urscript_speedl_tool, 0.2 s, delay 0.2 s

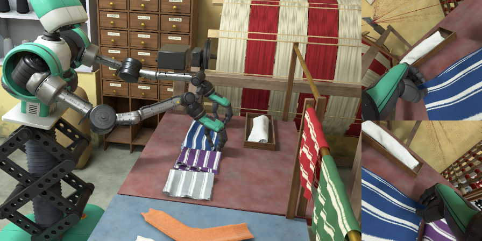R 161 686 1403, 9 100 -2, 98 -9 -18, 13, tips 15 33 124, 21 62 125, 4 60 125, -12 61 121, -27 62 110. L 210 684 1643, 8 100 -1, -98 8 19, 15, tips 15 -32 124, 21 -62 125, 4 -62 125, -12 -62 121, -28 -64 109. Base. Camera 1513, 1 39 92, 100 -3 0

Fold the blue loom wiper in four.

speedl(in_tool([0.000, 0.005, -0.001, 0.00, 0.00, 0.00]), a=5) # right
rq_move(172) # right
set_thumb([0.000, -0.016, 0.000]) # right
set_index([0.000, 0.017, 0.001]) # right
set_middle([0.000, 0.016, 0.000]) # right
set_ring([0.000, 0.018, 0.000]) # right
set_little([0.000, 0.015, 0.000]) # right
speedl(in_tool([0.000, -0.008, -0.005, 0.00, 0.00, 0.00]), a=5) # left
rq_move(171) # left
set_thumb([0.000, 0.015, 0.000]) # left
set_index([0.000, -0.015, 0.000]) # left
set_middle([0.000, -0.017, 0.001]) # left
set_ring([0.000, -0.017, 0.000]) # left
set_little([0.000, -0.016, 0.001]) # left
set_base([0.000, 0.000, 0.00])
